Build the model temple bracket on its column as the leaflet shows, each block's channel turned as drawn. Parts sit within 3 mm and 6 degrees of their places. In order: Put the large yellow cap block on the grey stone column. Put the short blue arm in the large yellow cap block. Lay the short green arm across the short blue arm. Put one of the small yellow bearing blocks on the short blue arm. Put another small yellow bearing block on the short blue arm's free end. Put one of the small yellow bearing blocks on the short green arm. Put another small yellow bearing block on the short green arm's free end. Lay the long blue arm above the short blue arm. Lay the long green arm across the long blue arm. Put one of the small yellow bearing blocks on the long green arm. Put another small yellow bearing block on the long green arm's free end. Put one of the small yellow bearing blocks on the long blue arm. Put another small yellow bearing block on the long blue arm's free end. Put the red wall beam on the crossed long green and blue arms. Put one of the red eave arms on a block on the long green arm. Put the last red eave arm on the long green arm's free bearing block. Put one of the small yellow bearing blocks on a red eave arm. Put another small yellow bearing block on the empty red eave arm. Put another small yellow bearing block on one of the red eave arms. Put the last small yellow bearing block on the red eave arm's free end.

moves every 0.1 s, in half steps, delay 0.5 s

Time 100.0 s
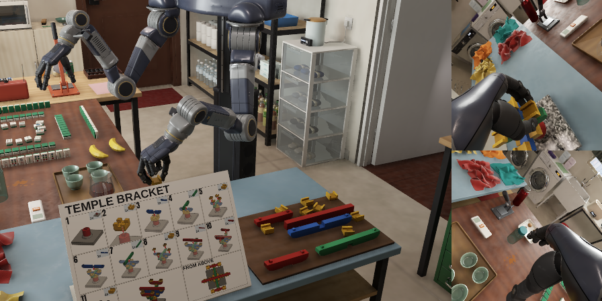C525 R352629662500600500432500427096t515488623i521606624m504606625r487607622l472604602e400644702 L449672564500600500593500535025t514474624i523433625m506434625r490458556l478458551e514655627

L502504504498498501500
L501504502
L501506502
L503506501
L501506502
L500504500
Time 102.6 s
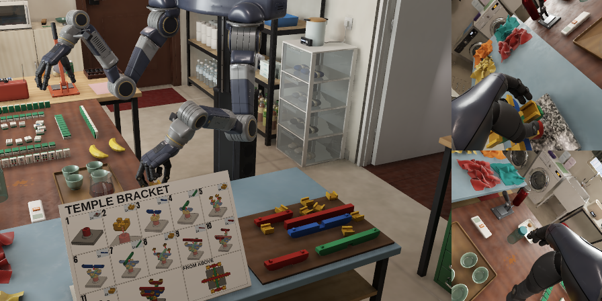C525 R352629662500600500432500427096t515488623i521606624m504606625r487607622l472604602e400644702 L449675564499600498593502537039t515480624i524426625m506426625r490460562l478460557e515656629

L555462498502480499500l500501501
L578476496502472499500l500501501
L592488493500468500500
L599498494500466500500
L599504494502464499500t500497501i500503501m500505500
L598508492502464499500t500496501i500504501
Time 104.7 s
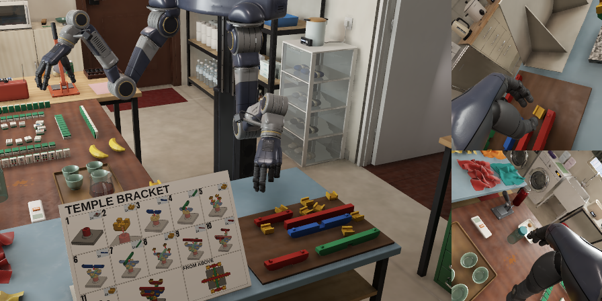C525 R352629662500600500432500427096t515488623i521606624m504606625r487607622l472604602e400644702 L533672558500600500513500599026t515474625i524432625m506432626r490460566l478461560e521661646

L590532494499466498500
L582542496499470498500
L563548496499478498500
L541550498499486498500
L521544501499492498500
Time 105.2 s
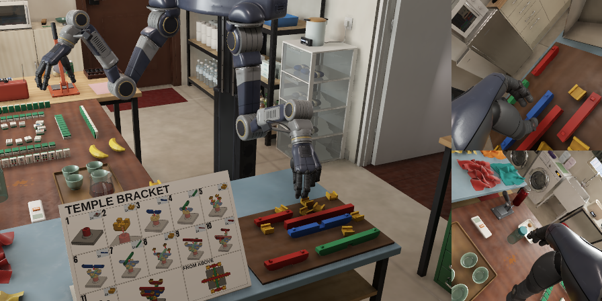C525 R352629662500600500432500427096t515488623i521606624m504606625r487607622l472604602e400644702 L560677556500600500480499598027t515474624i524432625m506432626r490460566l478461560e526660642

L508534503498496501500
L501518502
L501504502
hold
hold
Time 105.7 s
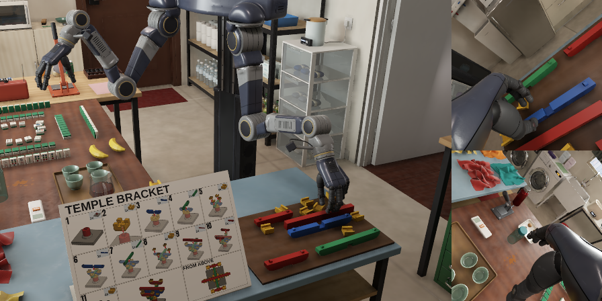C525 R352629662500600500432500427096t515488623i521606624m504606625r487607622l472604602e400644702 L578689555500600500459500591027t515474624i524432625m506432626r490460566l478461560e527659640

L499508503
L497518504501500497500
L496524502
L500522500
L501520502
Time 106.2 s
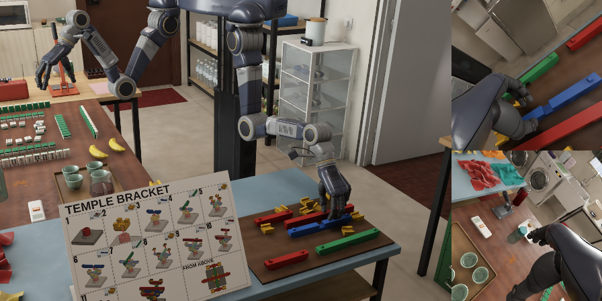C525 R352629662500600500432500427096t515488623i521606624m504606625r487607622l472604602e400644702 L579693555500600500458500591027t515474624i524432625m506432626r490460566l478461560e527659641

L502518504
L501512502
L501506502
L499502503
hold
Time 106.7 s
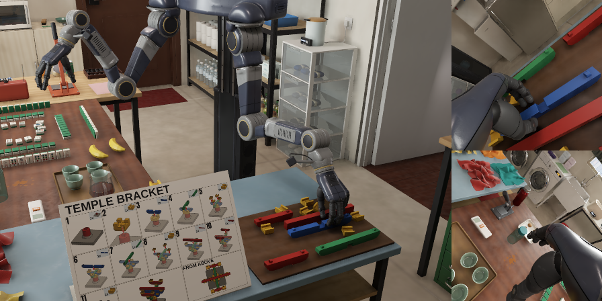C525 R352629662500600500432501427096t515488623i521606624m504606625r487607622l472604602e400644702 L578699555501600500458500591027t515474624i524432625m506432626r490460566l478461560e526660642

hold
L501498502t500495500i500503500m500505500
Li500504500
Lt500495500i500504500m500506500
Lt500495500i500504500m500506500
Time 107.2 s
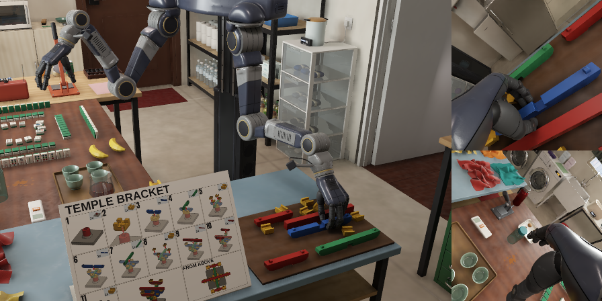C525 R352629662500600500432500427096t515488623i521606624m504606625r487607622l472604602e400644702 L578701555501600500458500591027t515474624i524432625m506432626r490460566l478461560e526660642

Lt500495500i500504500m500506500
Lt500500499i500505500m500501499
Lt500496499i500501500m500503499
Lt501489497i499503499m500505497r500500499l501500499
Lt502483495i499505498m500508497r500500497l501500497
Lt502482494i499506497m500509496
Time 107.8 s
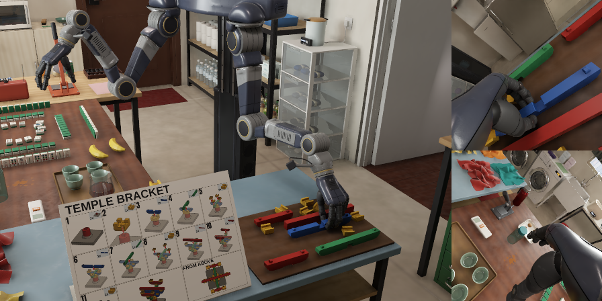C525 R352629662500600500432500427096t515488623i521606624m504606625r487607622l472604602e400644702 L578701555501600500458500591016t515469625i524437625m506438626r490460566l478461560e526660642

Li499507497r500500497l501500497
L501496502t501484495r500500497l501500497
L499478503i499507498
L495458503r500500497l500500498
L479448502
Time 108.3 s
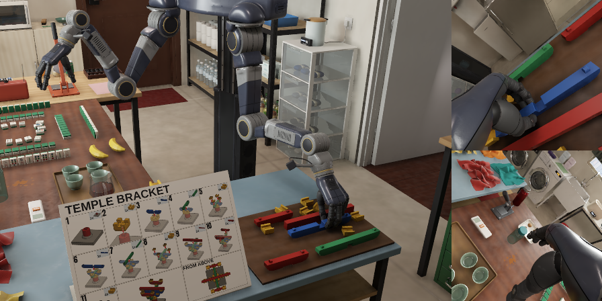C525 R352629662500600500432500427096t515488623i521606624m504606625r487607622l472604602e400644702 L578701555501600500458500591013t515467624i524439625m507439626r490460563l479461557e526660642

L456444501r500499497l500499498
L432446502
L417450503
L408456502500502500500r499499499l500499499
L404460504
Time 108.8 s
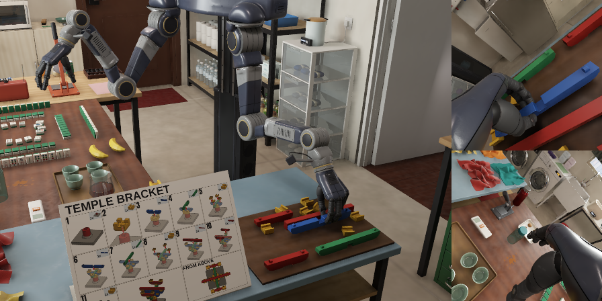C525 R352629662500600500432500427096t515488623i521606624m504606625r487607622l472604602e400644702 L576694555501600500458500591013t516467624i524439625m507439626r490460559l479461554e525660642

L402464503
L401466501501502502500r500499499l500499499
L401468501
L401468501
L402468503500502500500
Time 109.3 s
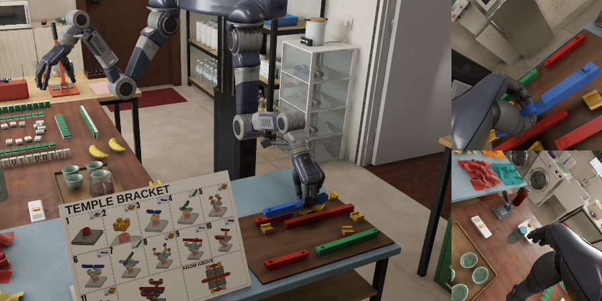C525 R352629662500600500432501427096t515488623i521606624m504606625r487607622l472604602e400644702 L553681555502600500459501591013t516467624i524439625m507439626r490459557l479459552e521661646

L402466503
L401466501
L401468501500502500500e495490462
L402468503
L403468502
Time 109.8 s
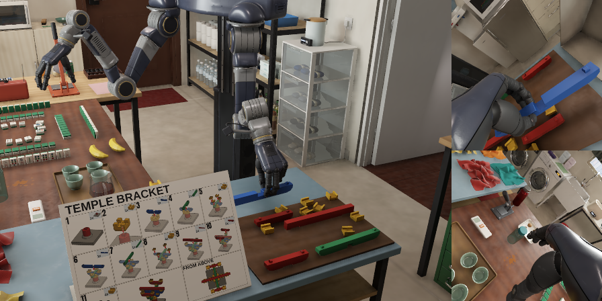C525 R352629662500600500432500427096t515488623i521606624m504606625r487607622l472604602e400644702 L526672555501600500460501592013t516467624i524439625m507439626r490458556l478458551e519661646

L399468502501502502500
L399468502
L399472502500502500500
L401480501500502500500
L406494503
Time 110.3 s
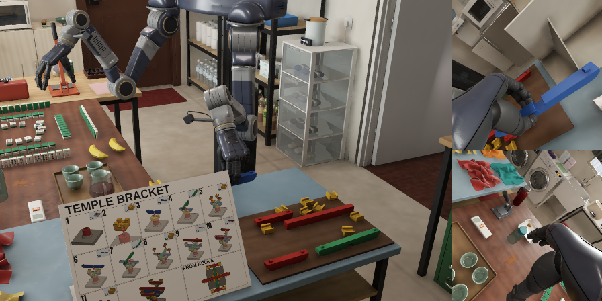C525 R352629662500600500432500427096t515488623i521606624m504606625r487607622l472604602e400644702 L498664554502600500461501592013t516467624i524439625m507439626r490458556l478458551e515658636

L413508504499502503500
L435524503
L459538502
L481540502500502500500
L496532502
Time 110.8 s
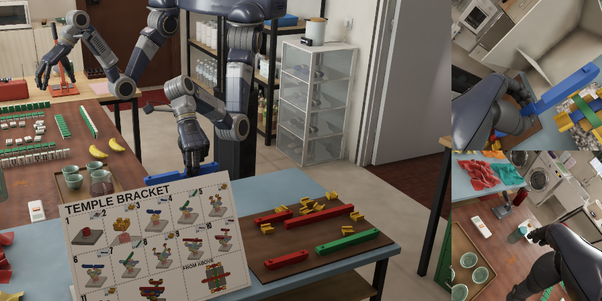C525 R352629662500600500432500427096t515488623i521606624m504606625r487607622l472604602e400644702 L470658554502600500462501592013t516467624i524439625m507439626r490458556l478458551e505652624

L501516502
L503504501
hold
hold
L502498499513498509500
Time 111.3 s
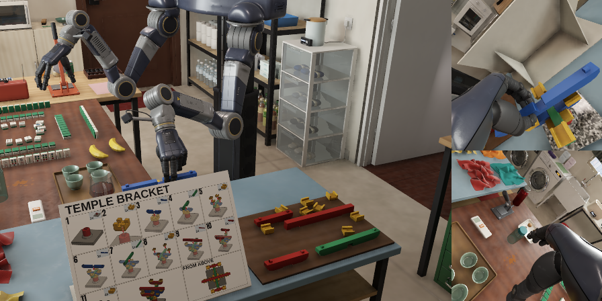C525 R352629662500600500432500427096t515488623i521606624m504606625r487607622l472604602e400644702 L459667555502600500463501593013t516467624i524439625m507439626r490458556l478458551e502652625

L504500498523498515500
L504502498516500510500
L503506501
L503504501
L502500499496500500500
L501500502489500496500
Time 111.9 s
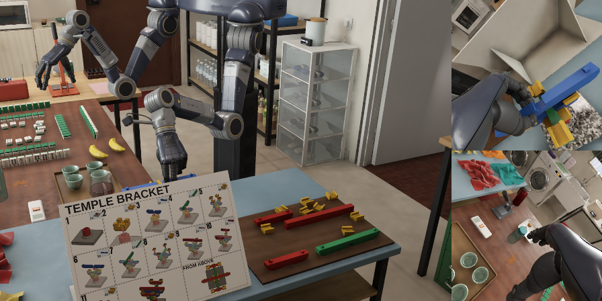C525 R352629662500600500432500427096t515488623i521606624m504606625r487607622l472604602e400644702 L459668554497600506462493592013t516467624i524439625m507440626r490458556l478458551e501651624

L499504507484498494500
L500506509484498494500
L499504507487498495500
L500502504
L501500502497500499500
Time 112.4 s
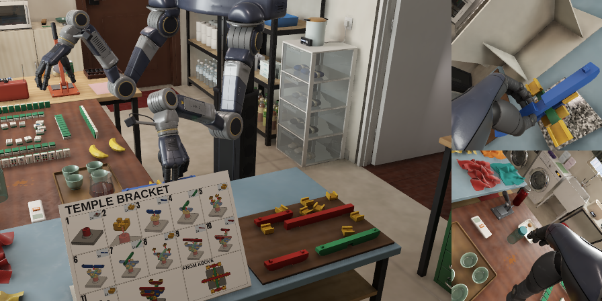C525 R352629662500600500432500427096t515488623i521606624m504606625r487607622l472604602e400644702 L460669554495599509463490592013t515467624i524439625m507439626r490458556l478458551e502652624

hold
hold
Lt501488497i499505499m499507498r500499500
Lt500496499i500502499m500502499
Lt500501500i500499500m500499500r500501500
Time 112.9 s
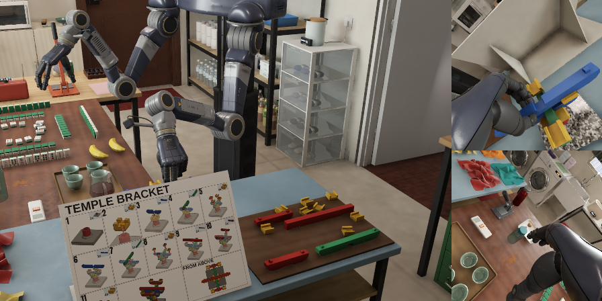C525 R352629662500600500432500427096t515488623i521606624m504606625r487607622l472604602e400644702 L459671555499600498461501592013t515467624i524439625m507439626r490458556l478458551e503654628

Lt500502500i500498500m500498500r500501500
Lt500503500i500497500m500497500
Lt500504500i500496500m500496500
Lt500504500i500496500m500495500r500500503l500502504
Lr500501503l500501503
Lm499498499r500501507l501502506
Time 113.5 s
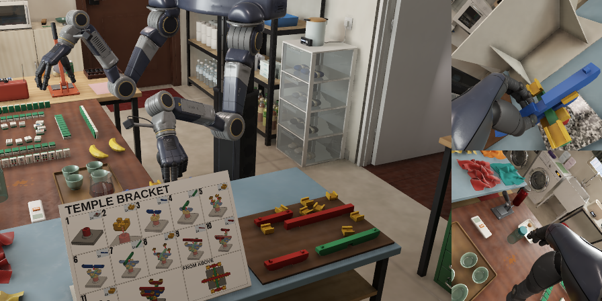C525 R352629662500600500432500427096t515488623i521606624m504606625r487607622l472604602e400644702 L459671555499600498461502592017t515469625i524437625m507438626r490459556l478458551e503654628

hold
Ll500500503
Lr500500502l500500502
L502496504r500500502l500500502
L502478504r500500502
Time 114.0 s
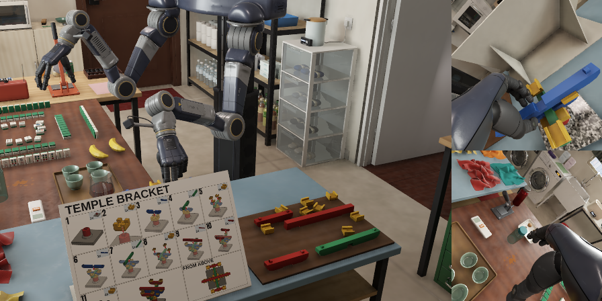C525 R352629662500600500432500427096t515488623i521606624m504606625r487607622l472604602e400644702 L459671555499600498461502592026t515474625i524433625m507432625r490460562l479460556e503654628

L507460501
L530456497
L558462492e519498489
L583478489502498499500
L599492485
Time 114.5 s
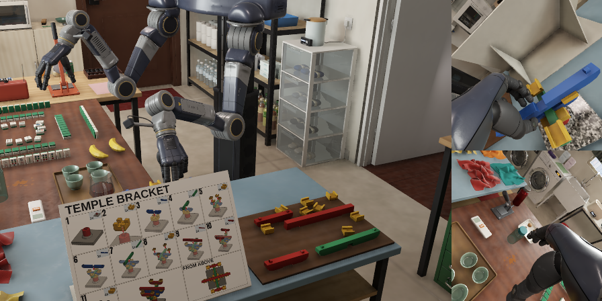C525 R352629662500600500432501427096t515488623i521606624m504606625r487607622l472604602e400644702 L459669555499600498461502592027t515474625i524433625m506432625r490460565l478461559e503654627

L606502484
L606508484500498500500
L607512486
L605514487
L606514484500498500500
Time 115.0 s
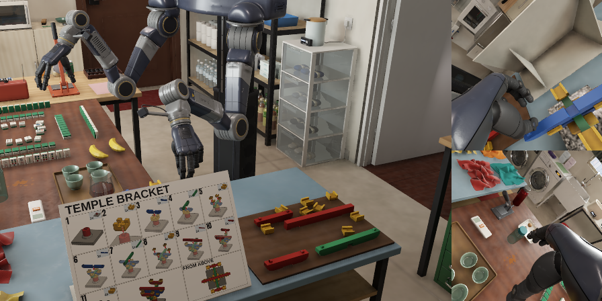C525 R352629662500600500432501427096t515488623i521606624m504606625r487607622l472604602e400644702 L476661552500600499461501592027t515474625i524433625m506432625r490460566l478461559e508655627

L606514484
L605516487499498498500
L605514487499498498500
L606514484500498500500
L606514484500498500500
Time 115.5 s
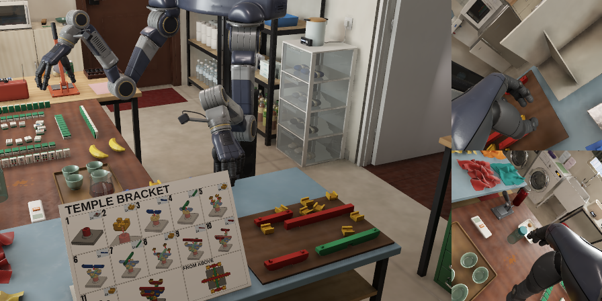C525 R352629662500600500432500427096t515488623i521606624m504606625r487607622l472604602e400644702 L505664548499600499460501591027t515474625i524433625m506432625r490460566l478461559e516658634

L604512485
L605512487499498498500e529492486
L605514487
L606514484500498500500
L604514485500496500500
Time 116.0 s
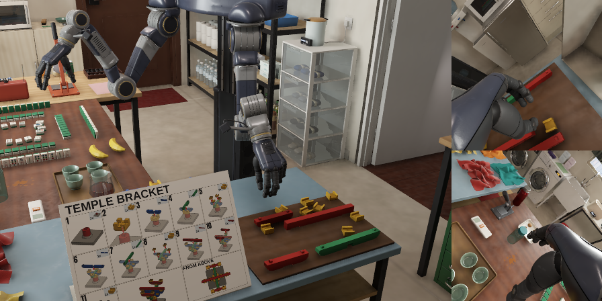C525 R352629662500600500432500427096t515488623i521606624m504606625r487607622l472604602e400644702 L534669544500600499458500591027t515474625i524433625m506432625r490460566l478461559e521658635

L605516487
L603520488
L600526487499498498500
L592536489
L582542489
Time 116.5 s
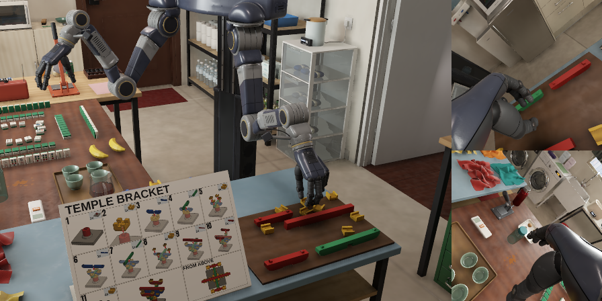C525 R352629662500600500432500427096t515488623i521606624m504606625r487607622l472604602e400644702 L563673539500600500456500590027t515474625i524433625m506432625r490460566l478461559e529655629

L561548493
L540550496499498498500
L521544498
L507534501
L501518502
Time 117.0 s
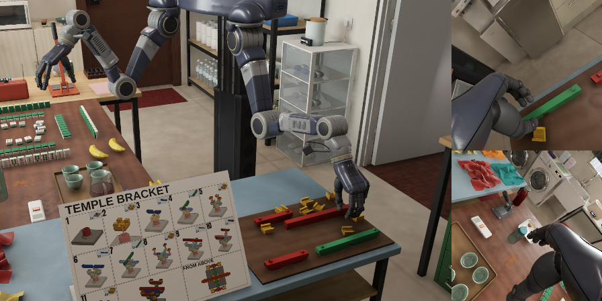C525 R352629662500600500432500427096t515488623i521606624m504606625r487607622l472604602e400644702 L590682536500600501456500590027t515474625i524433625m506432625r490460566l478461559e539649622

hold
hold
hold
hold
hold
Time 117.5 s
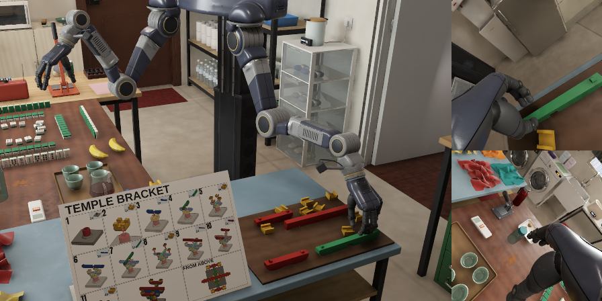C525 R352629662500600500432501427096t515488623i521606624m504606625r487607622l472604602e400644702 L596693535501600500455500589027t515474625i524433625m506432625r490460566l478461559e541648622

L497496504
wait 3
L502508504499500503500
L502518504
L502524504
L501524502
L499520503
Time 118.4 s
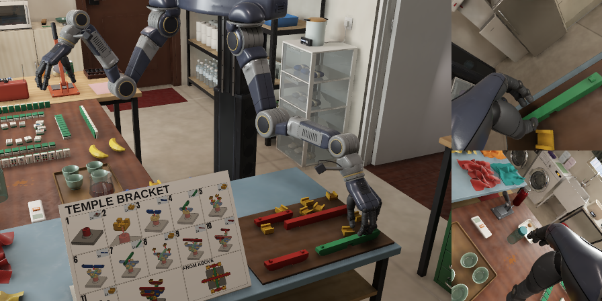C525 R352629662500600500432500427096t515488623i521606624m504606625r487607622l472604602e400644702 L595693535501600500455500589027t515474625i524433625m506432625r490460566l478461559e541648622

L499516503
L499512503
L502506504
L502502504
hold
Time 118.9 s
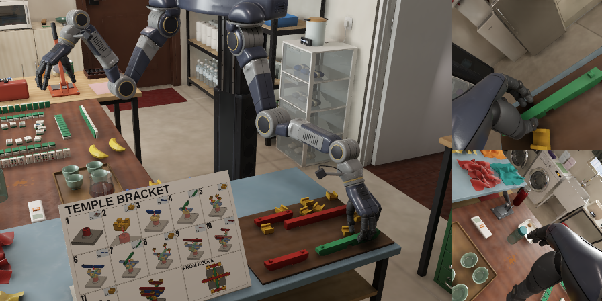C525 R352629662500600500432500427096t515488623i521606624m504606625r487607622l472604602e400644702 L596698535500600500455500589027t515474625i524433625m506432625r490460566l478461559e541648622

hold
Lt500495500i500504500m500504500
Lt500494500
Lt500494500i500504500m500504500
Lt500495499i500505500m500504500
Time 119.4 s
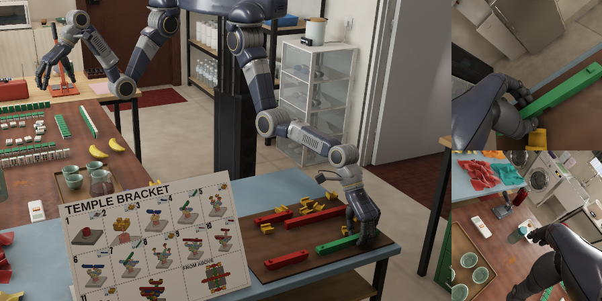C525 R352629662500600500432500427096t515488623i521606624m504606625r487607622l472604602e400644702 L596701535500600500455500589027t515474625i524433625m506432625r490460566l478461559e541648622

Lt500495499m500504500
Lt500499500i499500500m501500500
Lt500493498i499502499m500502499r500500499
L499498503t501487496i499505498m500504498r500500497l501500497
Lt501484494i499508497m499507497
Lr500500497
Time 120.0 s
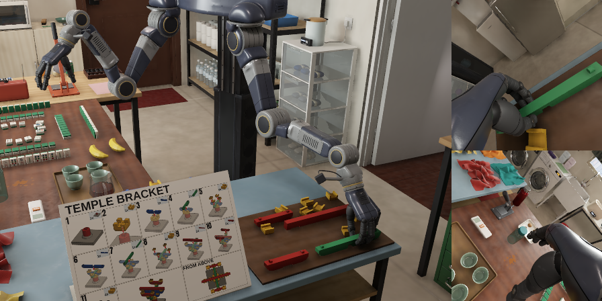C525 R352629662500600500432500427096t515488623i521606624m504606625r487607622l472604602e400644702 L596701535500600500455500589016t515468625i524438626m506437625r490460566l478461559e541648622

Lm499508497r500500497l501500498
Lt502486496l500500498
Lm500507497r500500497l500500498
L499494503l500500498
L499476503r500499497l500499498
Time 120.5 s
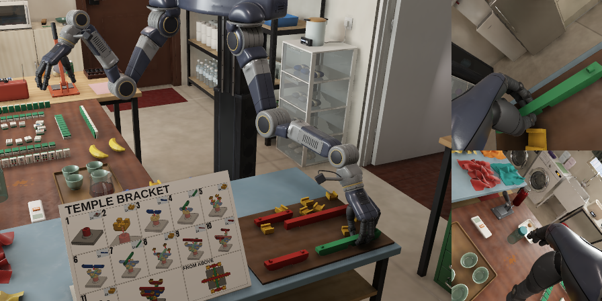C525 R352629662500600500432500427096t515488623i521606624m504606625r487607622l472604602e400644702 L596701535500600500455500589013t515466624i524438625m506437625r490460562l479461557e541648622

L497456504
L488438508500504500500
L475430512500508500500t501485495r499499498l500499498
L454428520500516500500
L433430528501522502500
L418440533499528503500i499507498r500498499e483520528
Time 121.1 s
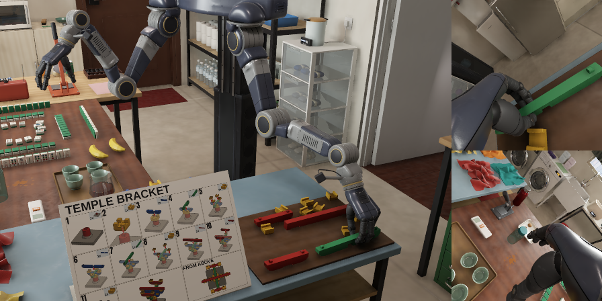C525 R352629662500600500432500427096t515488623i521606624m504606625r487607622l472604602e400644702 L596698535500600500455500589013t515466624i524438625m506438625r490459558l479460553e540648622

L409452533499532503500e482520531
L405462533501534502500e480518527
L399468531501534502500
L399472529501534502500
L398474527501536502500
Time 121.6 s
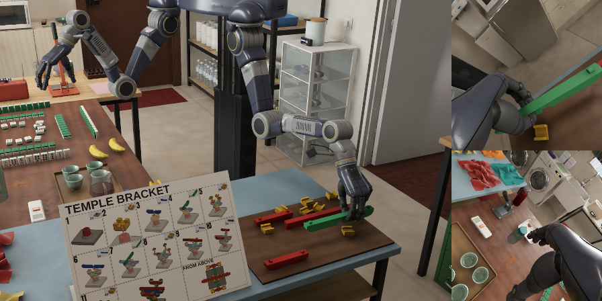C525 R352629662500600500432501427096t515488623i521606624m504606625r487607622l472604602e400644702 L584680539500600500467500594013t515466624i524438625m506438625r490458556l478459551e536652627

L397476526501536502500
L395476522501536502500
L395474517501536502500
L396474515499534503500
L395474513499534503500
